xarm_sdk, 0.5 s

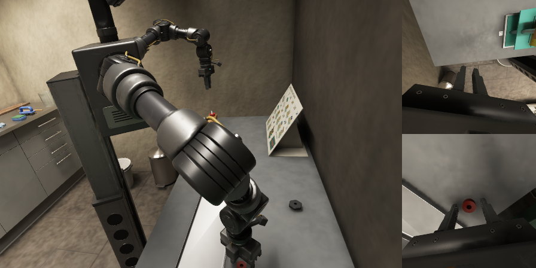R 276 -483 814, 0 0 -100, 46 -89 0, 52. L 507 430 1117, 0 0 -100, -76 -65 0, 16. Base. Camera 113 -900 1486, 20 87 -44, 95 -28 -13
right.set_servo_cartesian([275.7, -483.1, 814.2, -179.8, -0.1, 27.5])
right.set_gripper_position(402)
left.set_servo_cartesian([506.9, 429.5, 1117.4, 179.9, 0.0, -49.2])
left.set_gripper_position(126)
base.move(0.0, 0.0, 0.0)

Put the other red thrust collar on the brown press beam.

right.set_servo_cartesian([275.8, -483.3, 813.9, -179.8, -0.1, 27.5])
right.set_gripper_position(162)
left.set_servo_cartesian([506.9, 429.7, 1117.3, 179.8, 0.1, -49.2])
